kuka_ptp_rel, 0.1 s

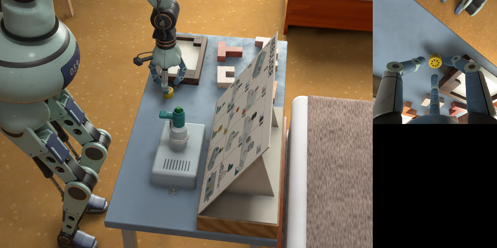R joints -2 37 126 -1 11 -93, 361 10 52, -1 0 -100, -10 100 0, 44, tips 0 -30 147, 26 15 147, -26 15 147. Torso joints 288. Base. Camera 690 -1358 1237, -14 71 -69, 98 18 -1

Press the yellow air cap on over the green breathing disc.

PTP_REL {A1 -0.10, A2 1.32, A3 -0.53, A4 -0.10, A5 -0.79, A6 0.20}
GRIP(43.8)
